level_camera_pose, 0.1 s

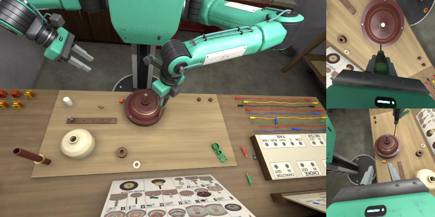R -218 433 422, 67 74 4, 7 -1 -100, 44. L 74 484 321, 0 100 -1, 73 1 68, 29. Base. Camera 694, 13 86 50, 99 -15 0
R445608356567574504507499400044 L519621330500600499573501568029 B500500500

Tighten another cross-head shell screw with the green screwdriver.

L518622330500600499597500526000
